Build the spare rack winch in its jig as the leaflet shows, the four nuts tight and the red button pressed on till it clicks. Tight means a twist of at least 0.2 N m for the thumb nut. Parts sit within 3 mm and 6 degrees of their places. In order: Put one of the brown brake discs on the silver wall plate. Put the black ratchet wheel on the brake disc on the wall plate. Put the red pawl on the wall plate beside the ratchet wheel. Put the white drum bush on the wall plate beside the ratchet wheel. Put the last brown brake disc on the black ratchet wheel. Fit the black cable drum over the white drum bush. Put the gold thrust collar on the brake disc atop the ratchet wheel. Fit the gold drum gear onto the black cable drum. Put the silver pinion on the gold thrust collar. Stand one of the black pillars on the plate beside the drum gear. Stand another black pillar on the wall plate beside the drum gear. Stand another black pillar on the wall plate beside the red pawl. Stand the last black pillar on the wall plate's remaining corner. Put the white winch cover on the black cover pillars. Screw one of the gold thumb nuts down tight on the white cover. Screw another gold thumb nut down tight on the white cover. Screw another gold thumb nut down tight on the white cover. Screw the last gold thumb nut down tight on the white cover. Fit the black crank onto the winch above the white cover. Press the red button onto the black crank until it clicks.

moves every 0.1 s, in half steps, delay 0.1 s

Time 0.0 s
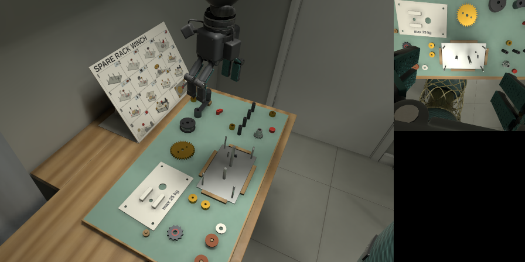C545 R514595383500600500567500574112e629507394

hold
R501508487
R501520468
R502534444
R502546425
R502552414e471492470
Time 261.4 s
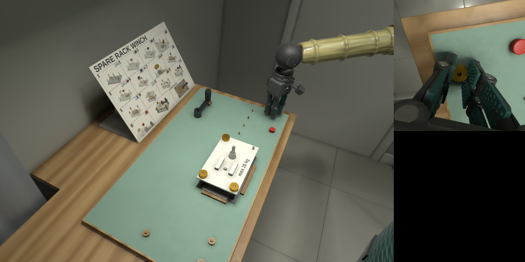C545 R578665452499600500422499437020e697591451

R467464434500472500500e470478505
R458472419501466498500e453478508
R457476417500464500500e445476507
R456478414498462499500e445472507
R458478415498464499500e441472505
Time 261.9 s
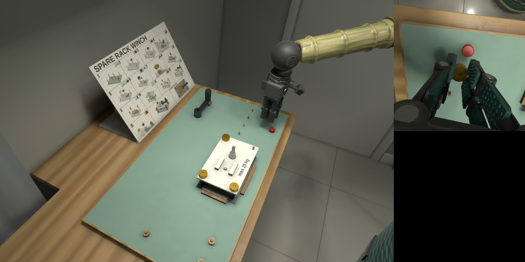C545 R568657433500600501444500417020e687585452

R456478414499464502500e440472503
R456478414499464502500e436472501
R456476414498462499500e430472501
R458480415498462499500
R458486419499466502500
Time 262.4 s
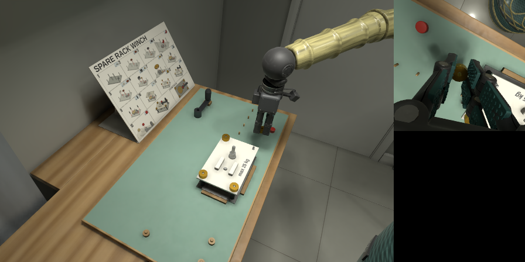C545 R557651409500600500476500403020e669577452

R464494426499470502500
R474504448497478501500e451498499
R484514471498486499500
R496512490
hold
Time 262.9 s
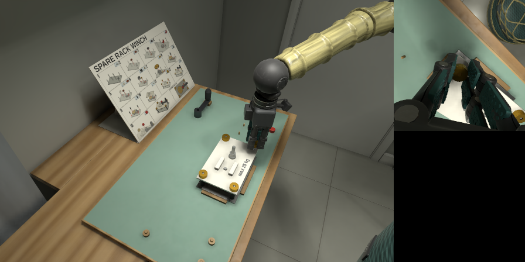C545 R550652394500600500498500400020e653573451

hold
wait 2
R498500499
R498500499
R497504501
R499508502498500499500
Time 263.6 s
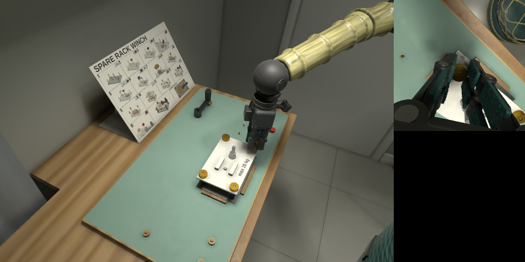C545 R550652394500600500498500400020e653573451

R500510500
R501508498
R501508498
R500508500
R498508499
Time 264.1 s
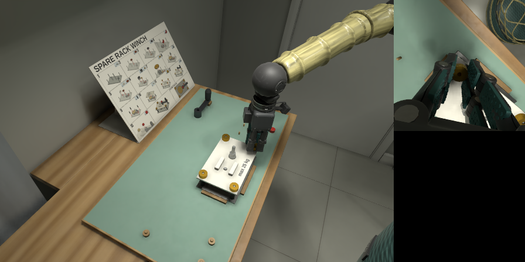C545 R550654394501600499498499400020e652574452

R500500500
hold
hold
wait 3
R498500499500542500500
R498500499500584500500e499480493
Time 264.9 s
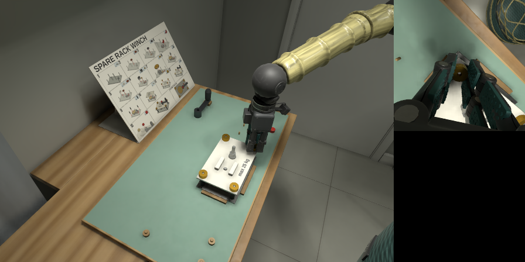C545 R550655394500600499498499400020e652574452

R498500499502598501500e499482493
R498500499500600500500
R498500499500600500500e498478490
R498500499501600498500
R498500499501600498500e496474490
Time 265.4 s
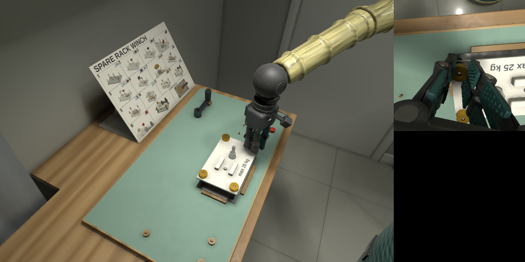C545 R550655394499600499421499439020e653568450

R498500499501600498500
R498498499500600500500e497474488
R498498499503598499500
R498498499501598498500e493472486
R498498499500600500500
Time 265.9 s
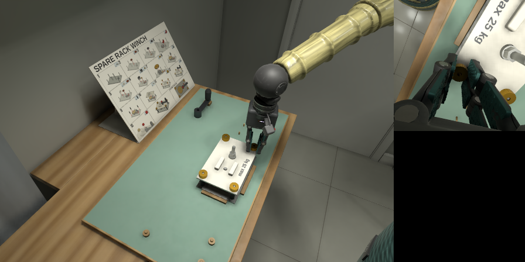C545 R550655394499600500405499530020e652560446

R498498499500602500500e494470484
R498498499500604500500
R498498499500604500500e493466480
R498498499500604500500e492468479
R498498499500604500500e490466478
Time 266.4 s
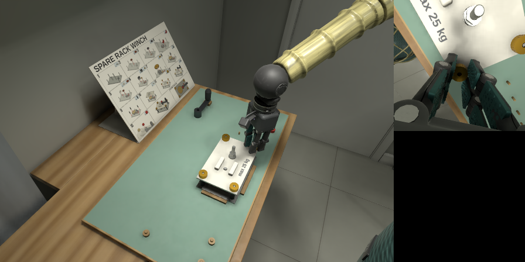C545 R550655394499600500472500596020e650552442

R498498499501606498500
R498498499500606500500e488458471
R498498499500604500500e490462472
R500498500500604500500e485458468
R498498499500608500500e483452463
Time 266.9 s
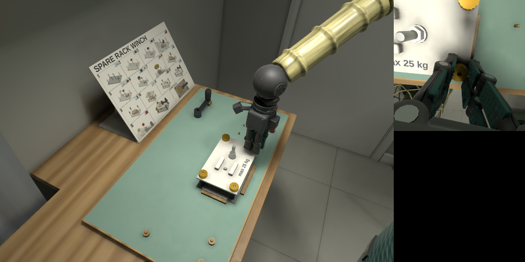C545 R550655394500600500567500575020e647541435

R498498499501608498500e482452460
R498498499500608500500e480450455
R498498499500610500500e479446448
R498498499503614499500e473444441
R500496500503588499500
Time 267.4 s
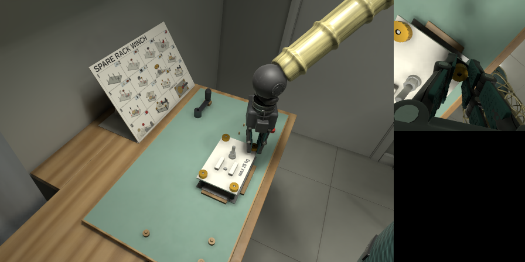C545 R550655394501600499598499480020e642528423

R500496500500540500500
R500496500500510500500
hold
hold
R500500500500500500500
hold
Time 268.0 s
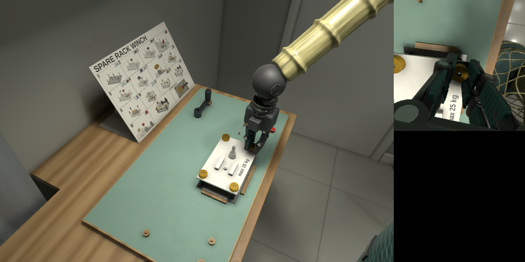C545 R550655394501600500582499442020e640522416

hold
hold
R500500500500500500510
hold
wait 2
R499498497500480500500
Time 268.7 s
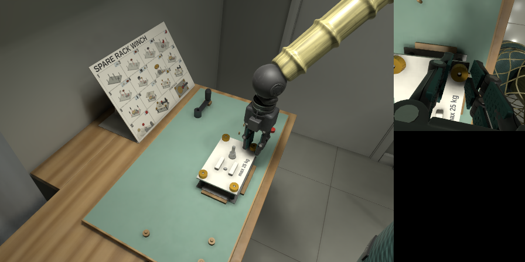C545 R550655394501600500582499442030e640522416

R499498497500434500500e516532535
R500498500500400500500e525552554
R501500503500390500500e524556556
R500500500500390500500e520554550
R499500497500390500500e516552544
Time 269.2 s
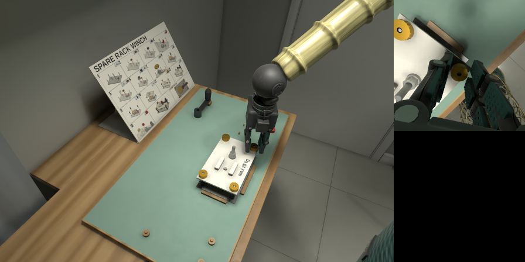C545 R550655394501600500600499504030e644531426

R499502497500390500500e515550541
R500502500500394500500
R500500500500396500500e513544531
R499500497500394500500
R500500500500396500500e510542528
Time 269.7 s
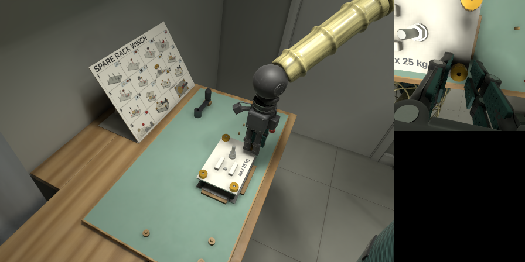C545 R550655394500600501547499588030e648544437

R500500500500396500500
R500500500500396500500e508536521
R498500499500396500500e508542523
R498500499500398500500
R500502500500400500500e506530516
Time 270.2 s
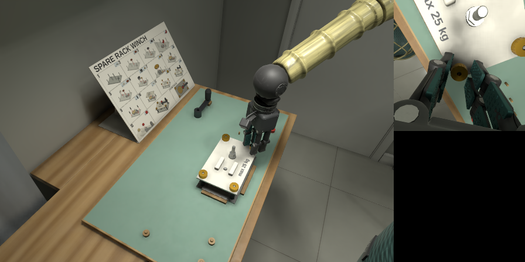C545 R550655394499600501450499587030e651555443

R501500498500400500500
R501500498500402500500e505530515
R500500500500400500500
R498500499498400499500e503530514
R498500499500400500500
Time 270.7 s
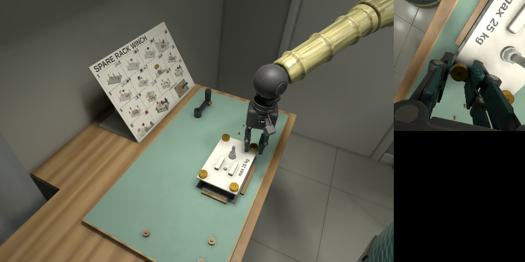C545 R550655394499600500402499518030e652563447

R501502498500400500500e502528512
R501500498500400500500
R500500500500400500500e502528512
R498498499499400502500
R500500500498400499500
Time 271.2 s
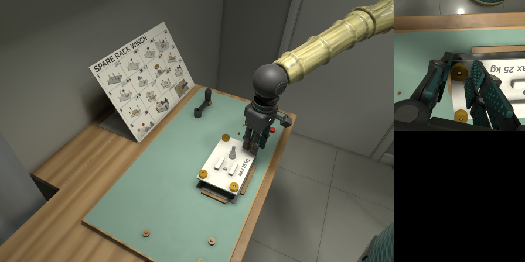C545 R550655394500600500430500429030e652570450

R500500500500402500482e500518506
R499502497500432500500
R500500500500472500500
hold
R498500499500502500500
